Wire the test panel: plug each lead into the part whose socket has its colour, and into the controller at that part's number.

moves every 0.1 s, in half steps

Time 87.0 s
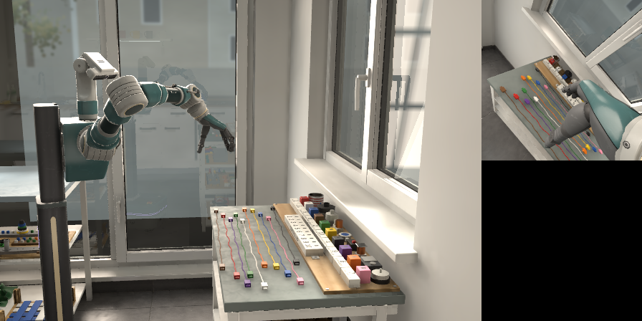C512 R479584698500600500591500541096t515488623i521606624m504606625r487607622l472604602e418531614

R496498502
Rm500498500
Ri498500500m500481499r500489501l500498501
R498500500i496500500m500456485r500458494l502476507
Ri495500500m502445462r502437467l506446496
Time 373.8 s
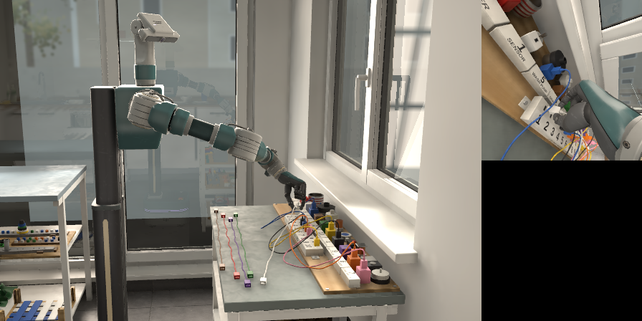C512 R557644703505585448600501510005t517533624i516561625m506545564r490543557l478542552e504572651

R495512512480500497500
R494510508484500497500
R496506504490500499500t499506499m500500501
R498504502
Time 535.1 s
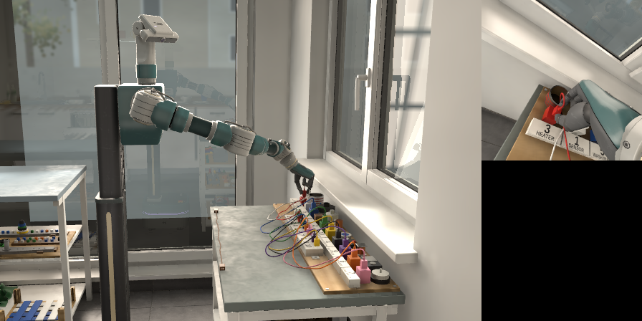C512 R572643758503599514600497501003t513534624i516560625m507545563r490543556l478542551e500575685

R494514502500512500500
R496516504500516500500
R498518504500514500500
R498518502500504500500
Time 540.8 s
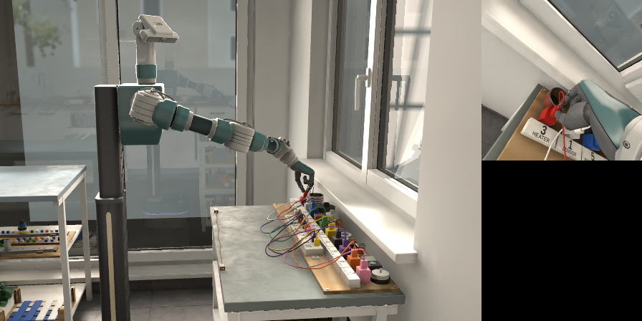C512 R573642759505600501600495508000t515539623i515561625m507544566r490542558l478541553e500572690

R496502502t501510497
R496502502t501505498i502490497m500500501r500499501l501499501
Rt500497500i500499499m500500504r500500503l501499504
Rt500492501i500505500m499499508r500499504l501498506
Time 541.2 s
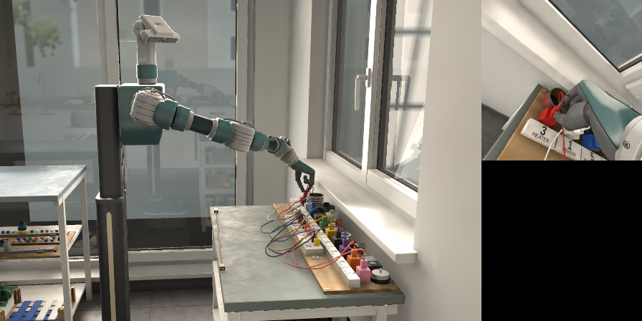C512 R573642759504600501600496508001t516536624i516560625m507544567r490542560l479540555e500572691

Rt499491501i499506500m499499507
Rm500500505r500500502l500499504
Rt500497500i499503500r500500502l500500502
Rm500500502r500500502
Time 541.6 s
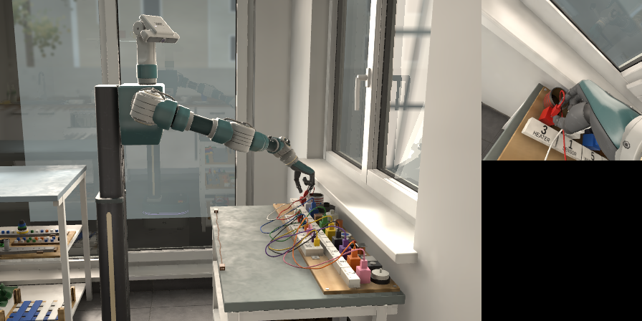C512 R572642759504600501600496508011t515529624i515566625m507544573r490542563l479539559e500572691

Rm500500501r500500502
R496496500
R496494502t500503500i500501500r500499502
R496492502t500505500
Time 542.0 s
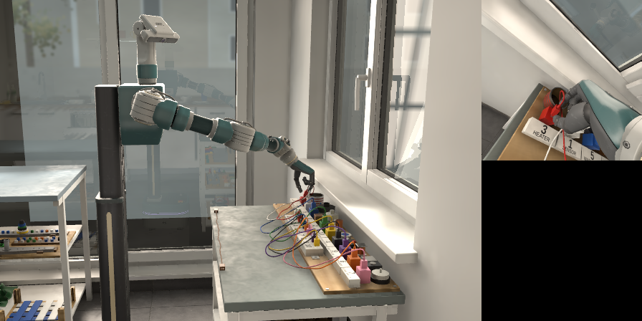C512 R572641760504600501600496508010t515530624i515567625m507544574r490541565l479539559e500572690

R498490502r500499501
R498492500t500504500
Rt500501500i500497500
R498500500t500505498i501492498m500500498r500500498l500500499
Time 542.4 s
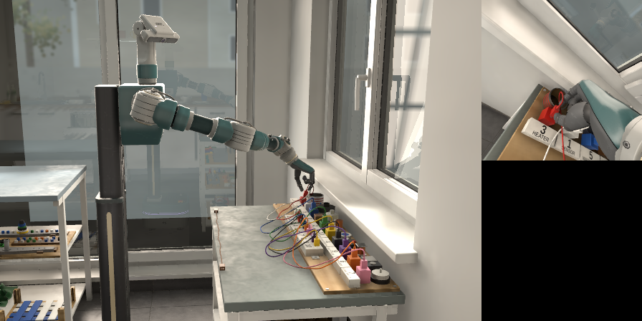C512 R572640760504600501600496508006t515534624i515567625m507544574r490540566l479539559e500572690

R498502500t500501500i500496500m499500500r500499500l501500500
R496506500i500497501r500500501
R496506500i500499501m500500501l500500501e500498506
R496508500i501495500
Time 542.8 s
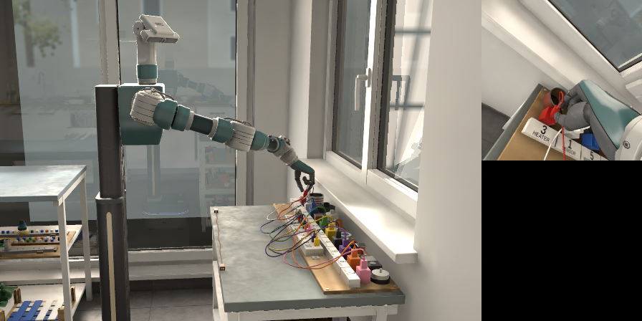C512 R572641759504600501600496508003t515535624i515563626m506543574r490540566l479539560e500571690

R496510500t500503499i501495498r500500499
R494514498t501509497i502490497m500500497r500500497l500500497
R492518498t501513496i502486495l501500497
R490520499t501511496m500500497r500500497
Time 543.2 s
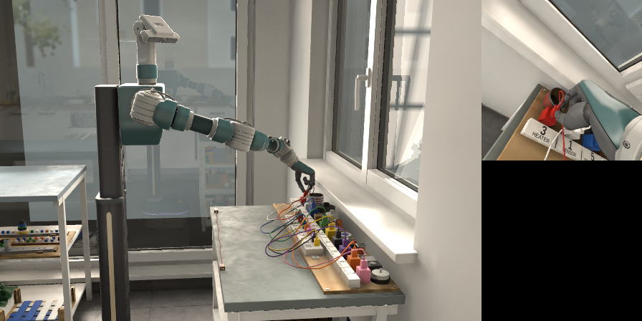C512 R573642759505600501600495508000t516540623i516562625m506544572r490540563l479539557e500572690

R488522499m500500497r500500497l501501497
Rm500500497
Rm500500497r500500497
Rm500500497r500500497l500500498
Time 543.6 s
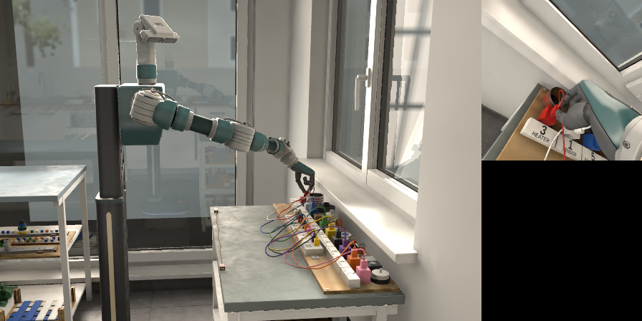C512 R573642759505600501600495508000t515541622i515564625m506544568r490540560l479540555e500572690

hold
Rm500500497r500501497l500500498
R486514501
R484512501m500500497l500501498
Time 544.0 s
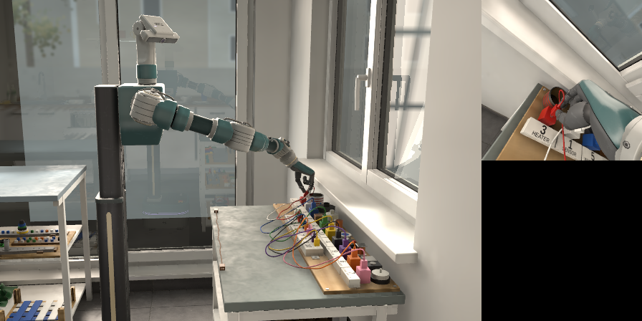C512 R573642759505600501600495508000t515542622i515564625m507544565r490541557l479540552e500572690

R484508501
R484504503m500501498r499501499l500501499
R486502503
R488502503r499502499
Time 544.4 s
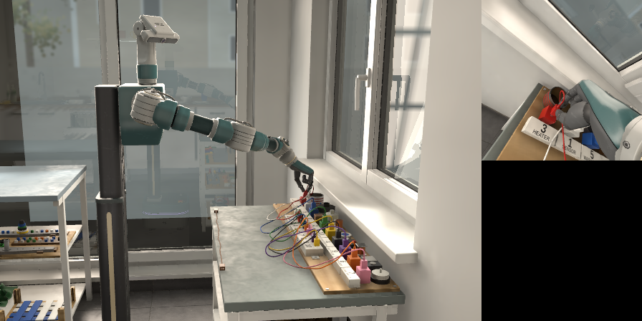C512 R572641759505600501600495508000t516542622i515564625m507545563r490542556l478541551e501572689

hold
hold
hold
R490504501t502513495i504479492
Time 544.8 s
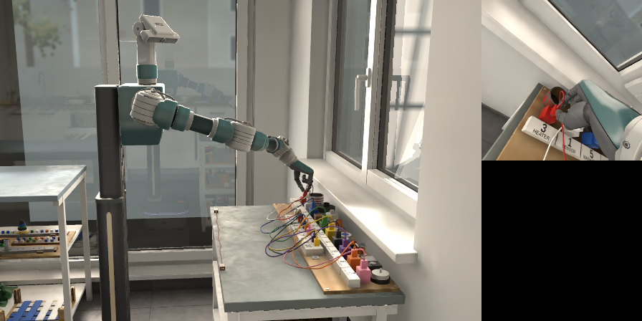C512 R571641759505600501600495508000t516542622i515563625m507545562r490543556l478541551e501572689

R490502501t502515494i505476491
R492502500i504478491
R494506502t501514494i501479491
R496506502t501516493
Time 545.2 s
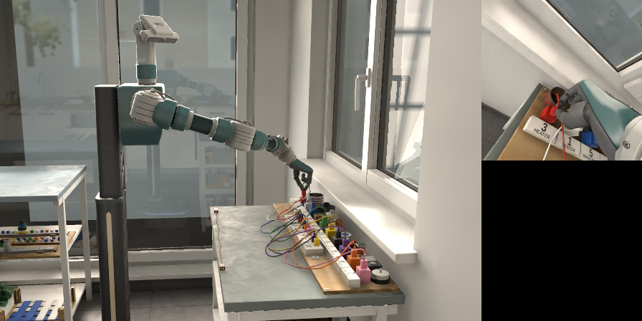C512 R571640759504600501600496508000t516543622i522557624m507545562r490543556l478541551e501571689

hold
hold
R498504496t501515494i497484493
R498504494t500513495i496486494
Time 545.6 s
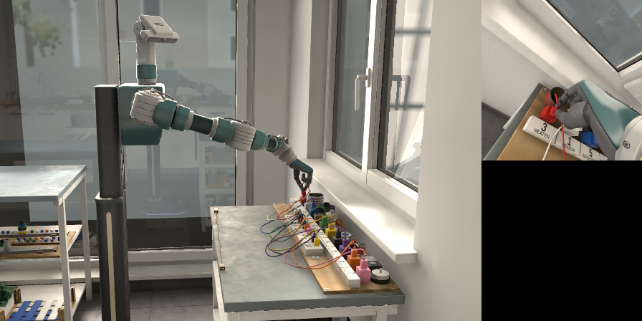C512 R571640759504600501600496508000t515542623i521556624m507545562r490543556l478541551e501571689

R498502494t501511495i497487494
R498502496i499487495
R498500500t502511496i501488496
R498498502t502511496i501489496
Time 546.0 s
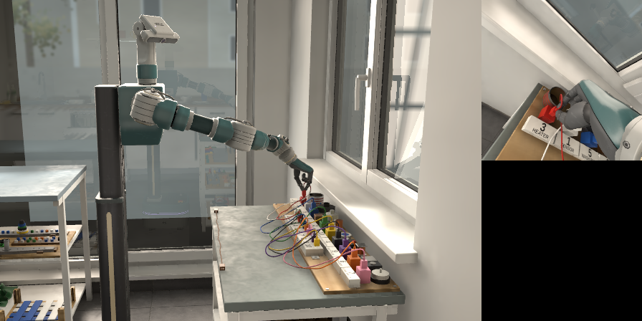C512 R571640759504600501600496508000t514541623i517556624m507545562r490543556l478541551e501571688

R498498504t502506498i501493497m500500502r500499502l500499501
R498496502t501496500i499501500m500499507r500499503l501499503
R498498502t501490501i499507501m500499510r500498508l501498507
Rt500489502i498508502r500499505l501499505
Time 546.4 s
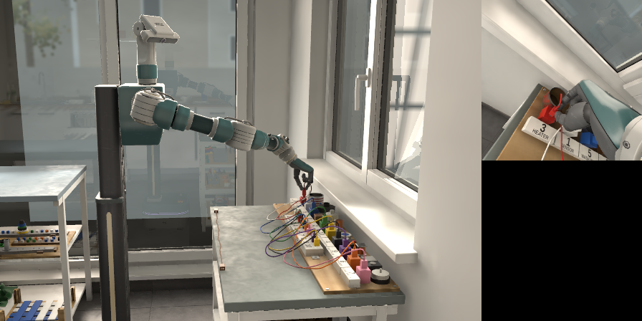C512 R571639759504600501600496508000t515538623i516557624m507544569r490541560l479540554e501571689

R498500502i499508501m499500505
Rt500497501i499505501r500500502l500500502
Ri499502500
Ri500499500r500500502l500500502
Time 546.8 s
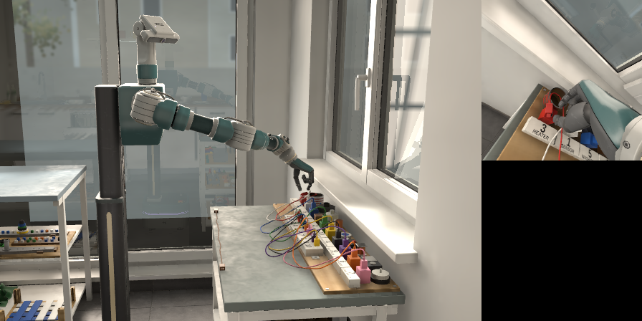C512 R571639759504600501600496508009t515530625i515565626m506544574r490541564l478539559e501571689

Rr500500502
hold
R496486500t500498500i500502500r500499501
R492470500
R488462499
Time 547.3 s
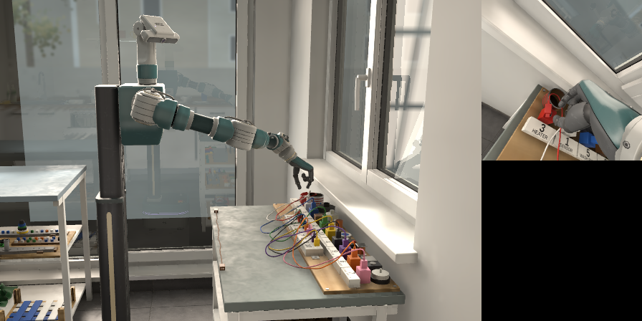C512 R571637759504600501600496508010t515529625i516565626m506544574r490540566l478539559e502570688

R482466499e507480486
R484478499
R490490501
hold
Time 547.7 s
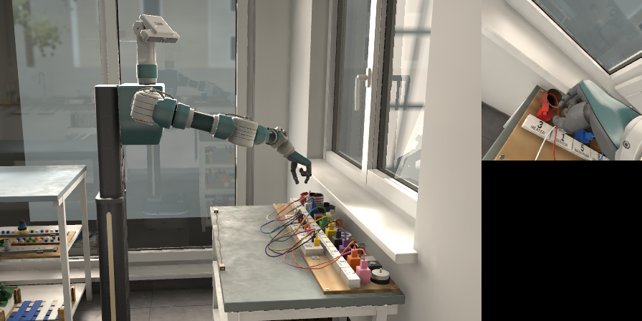C512 R569632759504600501600496508011t515528625i516565626m506544574r490540566l478539559e503567685

hold
hold
R498498498
R500498494 B500502500
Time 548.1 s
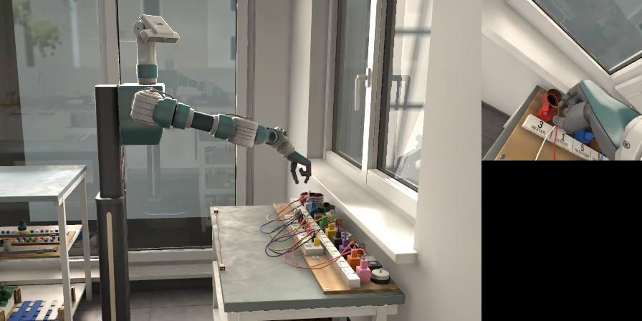C512 R568632759504600501600496508011t515528625i516565626m506544574r490540566l478539559e503567685

R499500490 B500505500
R499500488 B500508500
R499500484 B500510500
R499500478 B500512500
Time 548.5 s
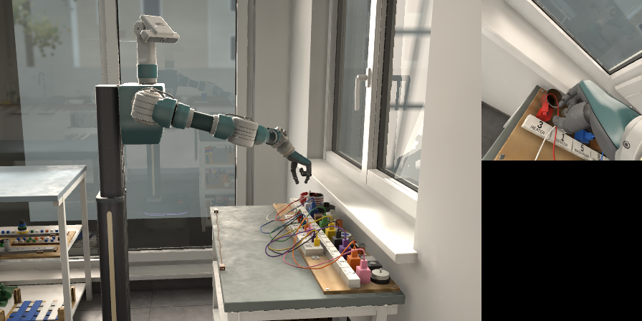C512 R569632759504600501600496508011t515528625i516565626m506544574r490540566l478539559e503567685

R499500474 B500513500
R500500472 B500514500
R500498472 B501515500
R502498470 B501515500
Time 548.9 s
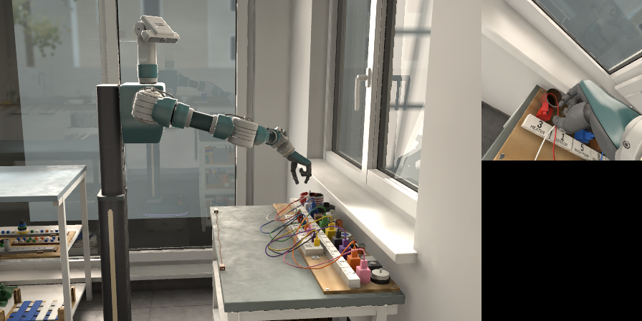C512 R568632759504600501600496508011t515528625i516565626m506544574r490540566l478539559e503567685

R502500470 B500515500
R500500470 B500515500
R498498470e501494474 B500516500
R501500474e501492478 B500515500
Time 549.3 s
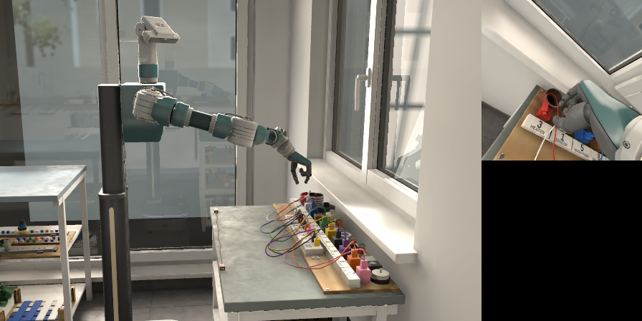C512 R569632759504600501600496508011t515528625i516565626m506544574r490540566l478539559e502567685

R501500476 B500513500
R499500478 B500511500
R501498480 B500510500
R499500484 B500508500
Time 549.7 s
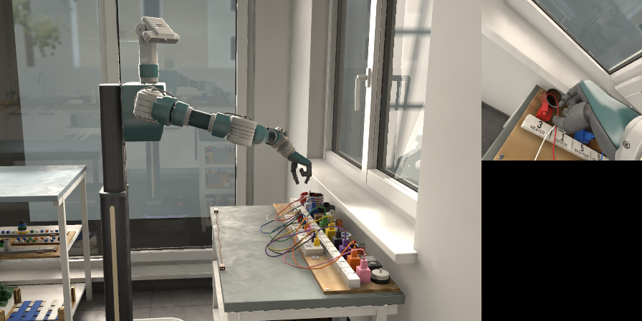C512 R569632759504600501600496508011t515528625i516565626m506544574r490540566l478539559e501566686

R498500492 B500506500
R498500496
R498498498
hold
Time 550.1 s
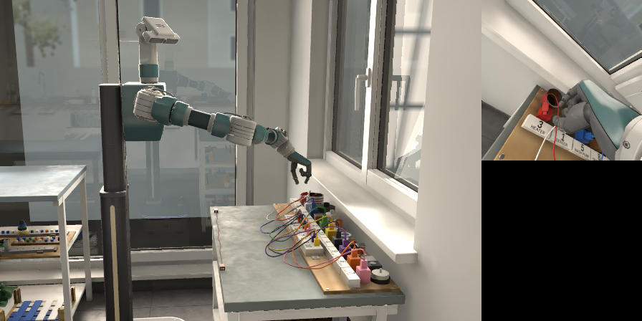C512 R568632759504600501600496508011t515528625i516565626m506544574r490540566l478539559e501566686

hold
hold
hold
R498500504506512494500
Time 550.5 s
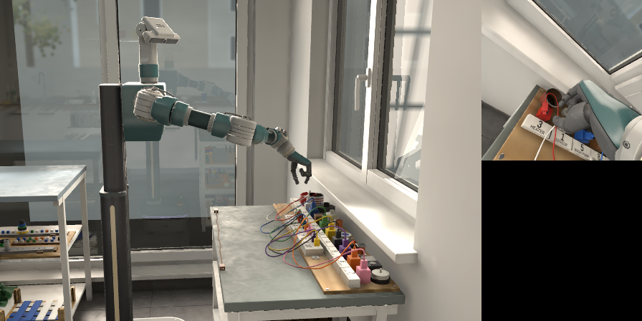C512 R568632759504600501600496508011t515528625i516565626m506544574r490540566l478539559e501566686

R500502506511524485500
R500504508513530483500
R500502508513530483500
R498504506513530483500
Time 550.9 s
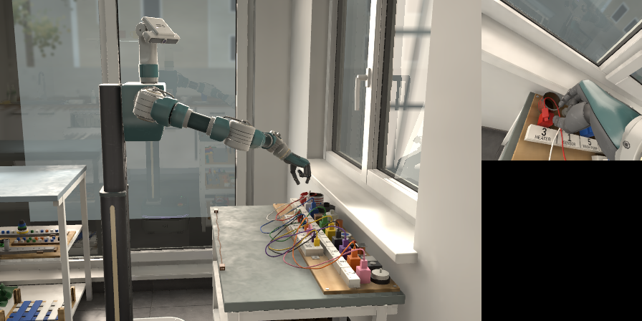C512 R570632760517598508598484485011t515528625i516565626m506544574r490540566l478539559e500570687

R498506506513530481500
R498506506513530481500e495520522
R498506506513530483500
R498506506513530483500
